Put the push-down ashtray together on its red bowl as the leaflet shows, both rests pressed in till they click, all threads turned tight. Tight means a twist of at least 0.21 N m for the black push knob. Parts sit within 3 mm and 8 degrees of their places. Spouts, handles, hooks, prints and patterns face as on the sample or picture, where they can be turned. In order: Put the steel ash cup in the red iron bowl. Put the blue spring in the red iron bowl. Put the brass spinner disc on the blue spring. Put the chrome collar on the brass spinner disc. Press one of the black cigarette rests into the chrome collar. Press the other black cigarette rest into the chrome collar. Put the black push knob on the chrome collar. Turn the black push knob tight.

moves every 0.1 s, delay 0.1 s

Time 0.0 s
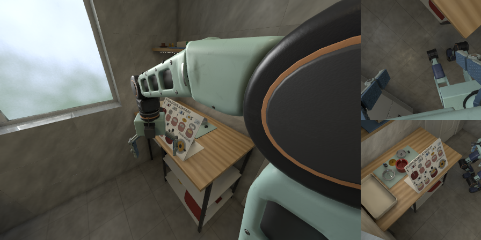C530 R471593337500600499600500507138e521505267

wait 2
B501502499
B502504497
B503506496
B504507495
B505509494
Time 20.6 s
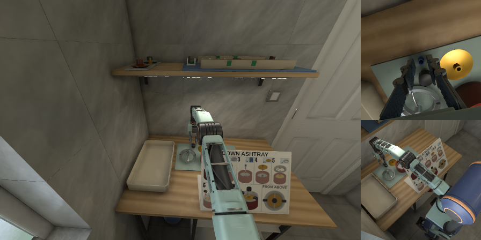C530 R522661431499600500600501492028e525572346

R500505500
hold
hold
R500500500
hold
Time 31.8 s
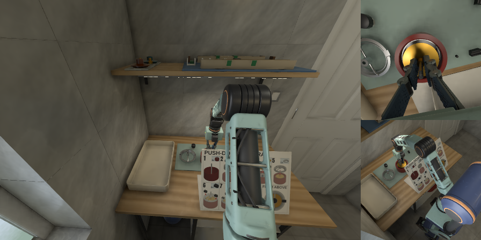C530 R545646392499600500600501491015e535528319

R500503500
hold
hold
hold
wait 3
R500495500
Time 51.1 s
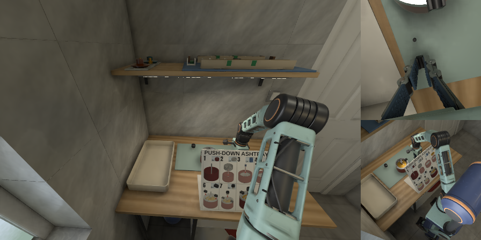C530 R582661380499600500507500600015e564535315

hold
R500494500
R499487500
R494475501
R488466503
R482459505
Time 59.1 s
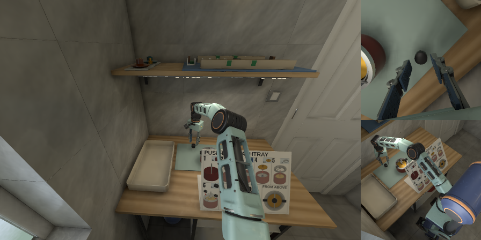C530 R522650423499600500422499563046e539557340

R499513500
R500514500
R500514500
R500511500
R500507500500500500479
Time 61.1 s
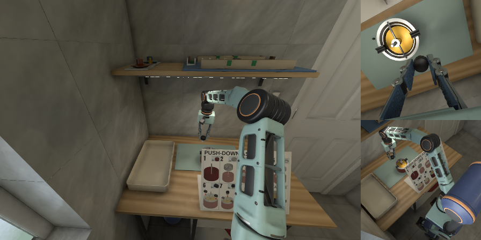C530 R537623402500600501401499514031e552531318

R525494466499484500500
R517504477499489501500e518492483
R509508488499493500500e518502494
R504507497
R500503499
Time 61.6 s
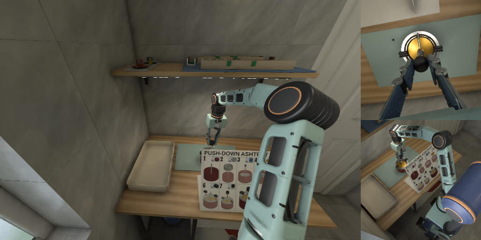C530 R545624391499600500400499495031e560527309

R500500500500500500500
hold
hold
R500501500
R500503500
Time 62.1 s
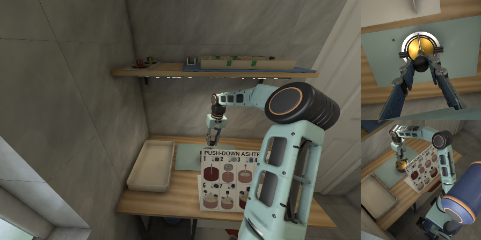C530 R545624391499600500400499495031e560527309

R500506500
R500508500
R500510500
R500511500
R500511500
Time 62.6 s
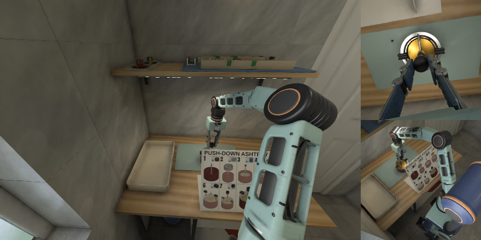C530 R545629391499600500400499495031e560529310

R500509500
R500507500
R500505500500504500500
R500503500500522500500
R500502500500542500500
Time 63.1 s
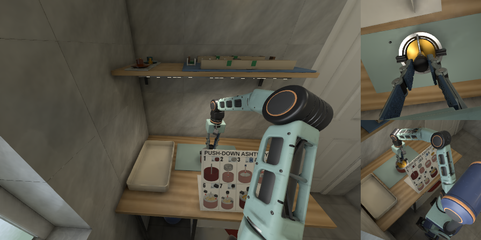C530 R545632392499600500400499501031e561530311

R500502500500552500500
R500501500500554500500
R500501500500554500500
R500501500500555500500
R500501500500553500500
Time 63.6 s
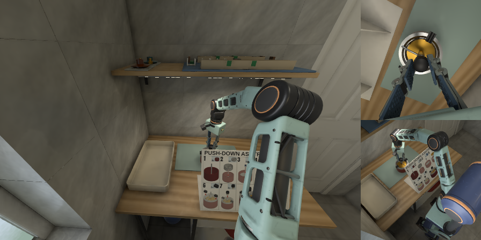C530 R545632392499600500454500589031e552526312

R501501500500553500500
R501501500500553500500
R501501500500553500500
R501501500500553500500
R501501499499553500500
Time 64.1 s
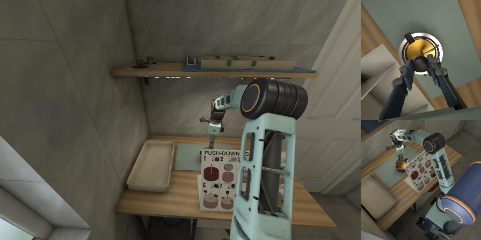C530 R545632392499600500551500586031e544524312

R501501499499554500500
R501501499500553500500
R501501499499553500500
R501501499499554500500
R500501499499553500500
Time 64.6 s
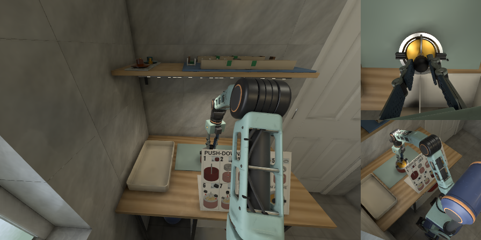C530 R545632392500600500600500501031e537524313

R500501499500553500500
R501501499500554500500
R501501499500554500500
R500501499500553500500
R500501499500553501500
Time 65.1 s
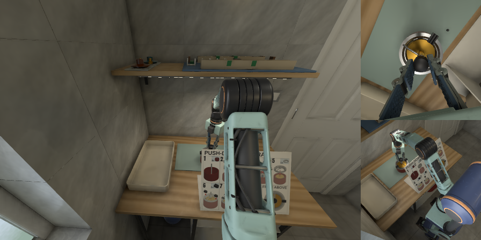C530 R545632392500600500553500415031e530524314

R500501499500553501500
R500501499500553500500
R500501499500553500500
R500501499500553500500
R500501499500554500500
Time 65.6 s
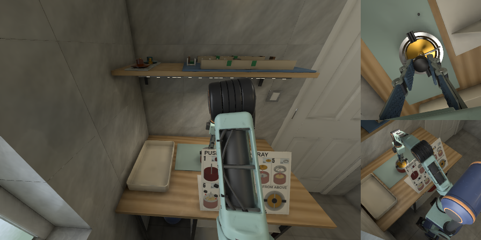C530 R545632392499600500457500410031e523525316

R500501500500554500500
R500501500499553500500
R500501500499553500500
R500500500500554500500
R500500500500550500500
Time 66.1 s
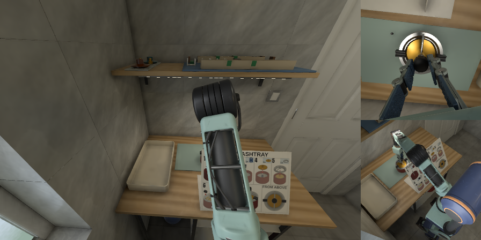C530 R545633392499600500400499490031e515527317

R500500500499530500500
R501500500499511500500
hold
hold
R501500500500500500510
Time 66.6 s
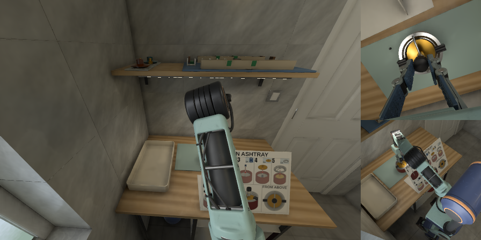C530 R545633392499600500402499518031e513528318

hold
hold
hold
R499500500500495500500
R499500500500476500500
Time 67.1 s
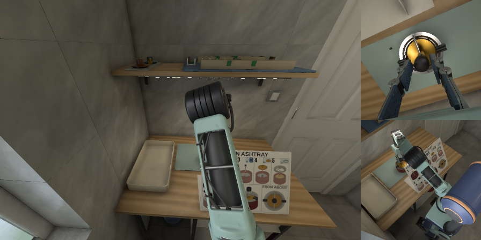C530 R545633392499600500401499515041e513528318

R500500500500456500500
R500500500500447500500
R500500500500445500500
R500500500500444500500
R500500500500445500500
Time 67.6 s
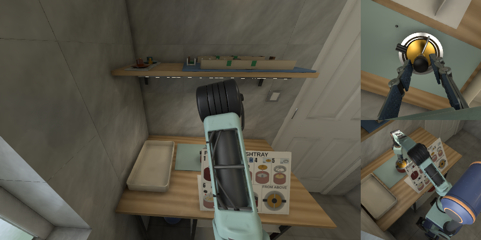C530 R545633391499600499431499428041e520526316

R500500500500446500500
R500500500500445501500
R500500500500445501500
R500500500500446500500
R500500500500446500500
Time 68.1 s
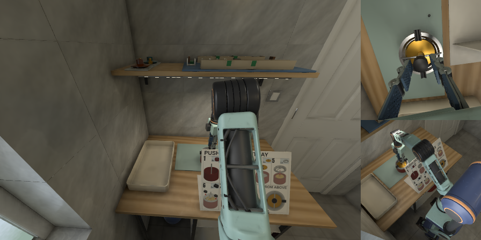C530 R545633392499600499526500403041e527524315

R500500500500444500500
R501500500500445500500
R500500499500446500500
R500500500500445500500
R500500500500445500500
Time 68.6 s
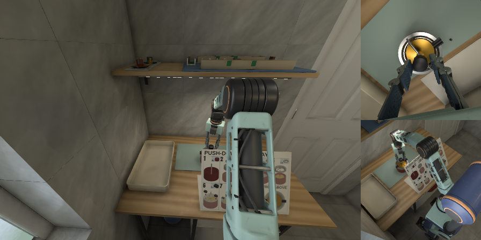C530 R545633391500600500597500476041e534524314

R500500500500446500500
R500500500500446500500
R500500500500446500500e517501499
R500500500500446500500
R501500500500446500500
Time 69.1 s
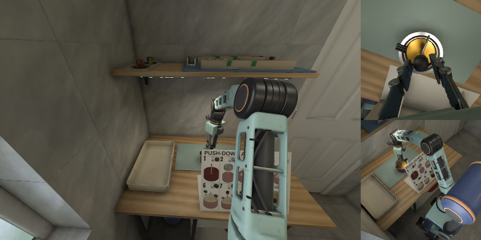C530 R545633391500600500571500571041e542524313

R500500500500445500500
R500500500500444500500
R500500500500446500500
R500500500500446500500
R500500500500446500500
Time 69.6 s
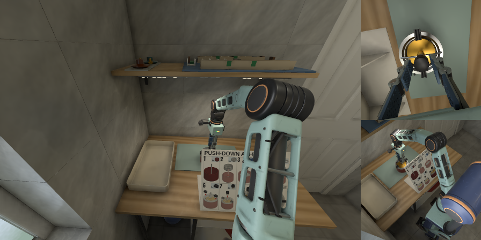C530 R545632391500600500474500597041e550525312

R500500500500445500500
R500500500500444500500
R500500500500446500500
R500501500500449500484
R500500500500467500500
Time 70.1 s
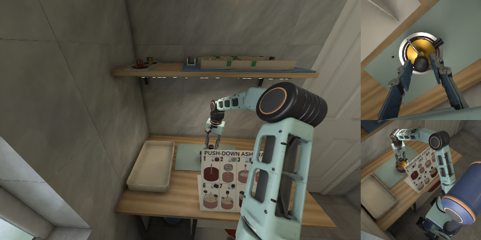C530 R545632391500600500407500537041e556528312

R500500500500488500500
hold
R500500500500500501500
R500500500500500500493
R500500500500500500504
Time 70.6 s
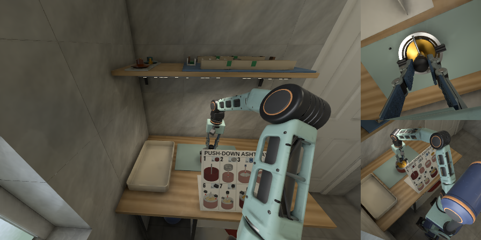C530 R545633392499600500402499517031e559529312

R500500500500504500500
R500500500500522500500
R500500500500541500500
R501500500500549500500
R501500500500551500500
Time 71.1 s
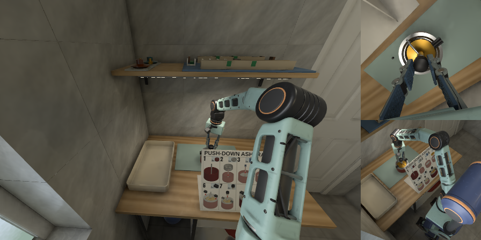C530 R545633392499600500423499564031e555527312

R501500500500551500500
R501500500500552500500
R501500499500551500500
R501500499499551500500
R501500499499552500500
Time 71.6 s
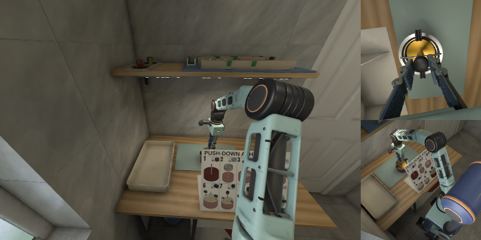C530 R545633392499600500501500600031e548525312

R501500499499552500500
R501500499499552500500
R501500499499552500500
R501500499499552500500
R501500498499551500500
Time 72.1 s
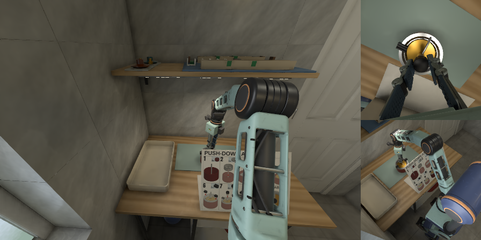C530 R545633392499600501589500546031e540524313

R501500498499551500500
R501500498499551500500
R501499498499552500500
R501499498499551501500
R500499498499551501500
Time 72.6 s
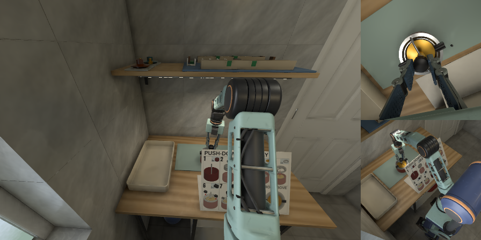C530 R545633392499600500588501453031e533524314

R500499498499552500500
R500499498500552500500
R500499498500551500500
R500499499499551500500
R500499499500552500500
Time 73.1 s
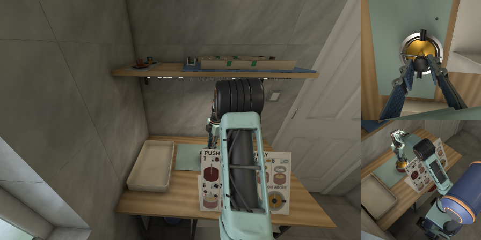C530 R545633392499600500510500400031e526525315

R500499499500552500500
R500499499500551500500e491502502
R500499499500552500500
R500499499500552500500
R500499499500552500500
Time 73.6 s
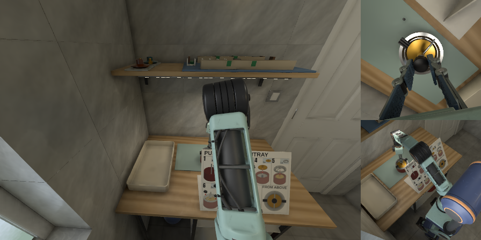C530 R545633391499600500422500437031e520526316

R500499500500552500500
R500499500500550500500
R500499500500547500500
R501499500500530500500
hold
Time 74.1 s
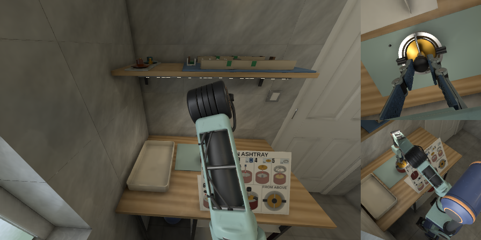C530 R545633391499600500401499516031e513528318

hold
hold
R501499500500500500510
hold
hold
hold
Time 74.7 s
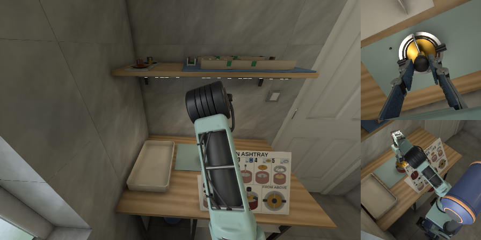C530 R545633392500600500402499518039e513528318

R499500500500487500500
R499500500500465500500
R500500500500450500500
R501500500500445500500
R500500500500446500500
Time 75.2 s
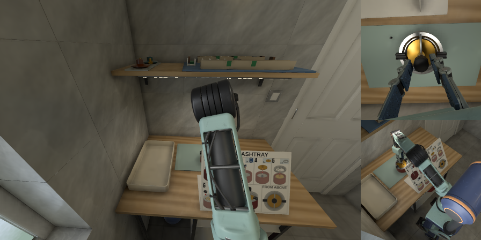C530 R545633392499600500407499462041e518526317

R500500500500446500500
R500500500500445500500
R500500500500446500500
R500500500500446500500
R500500500500445500500
